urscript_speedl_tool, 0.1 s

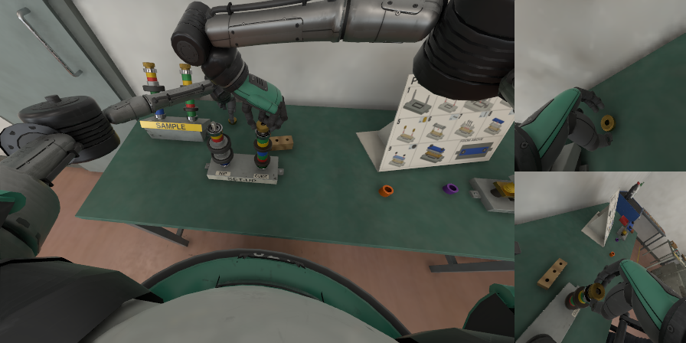R 12 304 325, 0 100 0, 100 0 7, 29, tips 15 24 124, 24 68 126, 6 67 125, -10 43 56, -22 42 51. L -109 482 575, 0 100 0, 8 0 -100, 50, tips 15 -14 124, 24 -79 125, 6 -79 125, -10 -40 66, -21 -39 59. Base. Head 8 55. Camera 527, -1 85 52, 100 1 0

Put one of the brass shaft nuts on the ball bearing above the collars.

speedl(in_tool([-0.004, -0.003, 0.008, -0.02, -0.04, 1.06]), a=5) # right
rq_move(219) # right
set_thumb([0.000, 0.000, 0.000]) # right
set_index([0.000, 0.000, 0.000]) # right
set_middle([0.000, 0.000, 0.000]) # right
set_ring([0.000, 0.000, 0.000]) # right
set_little([0.000, 0.000, 0.000]) # right
speedl(in_tool([0.000, 0.000, 0.000, 0.00, 0.00, 0.00]), a=5) # left
rq_move(121) # left
set_thumb([0.000, 0.000, 0.000]) # left
set_index([0.000, 0.000, 0.000]) # left
set_middle([0.000, 0.000, 0.000]) # left
set_ring([0.000, 0.000, 0.000]) # left
set_little([0.000, 0.000, 0.000]) # left
set_base([0.000, 0.000, 0.00])
set_head([0.00, 0.00])
